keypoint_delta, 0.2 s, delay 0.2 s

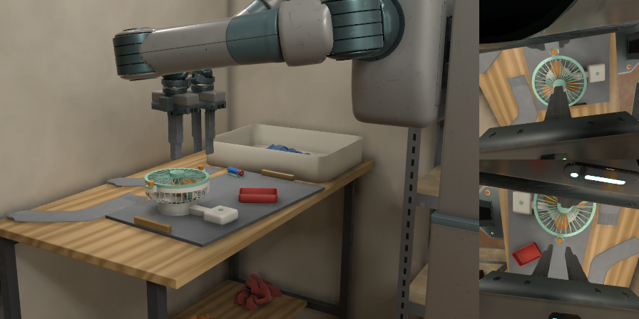R -101 409 1715, 1 100 0, -79 1 61, 32. L -169 404 1624, -1 100 -1, 80 0 -60, 0. Base. Camera 569, 0 25 97, 100 0 0

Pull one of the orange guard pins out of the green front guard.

R495505493499501502499500502 L500500500 B500500500
